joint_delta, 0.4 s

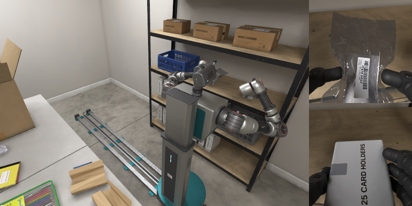R joints 61 31 -25 136 -144 114 -47, 544 -174 1100, 88 9 -47, 11 -99 1, 71, tips 0 -46 145, 23 38 146, 0 42 147, -23 42 147. L joints 77 37 -57 138 41 -103 156, 588 151 1136, 84 -14 -53, -20 -98 -5, 46, tips 0 35 130, 23 -101 130, 0 -28 131, -23 -102 130. Torso joints 601. Base. Camera -876 -559 1803, 59 61 -53, 72 -70 -1

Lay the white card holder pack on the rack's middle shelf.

R500500501501501501500485t500509499i500499500m500494500r500494499 L500500500501501499500498t500498500i500500500m500501500r500500500 B500498508
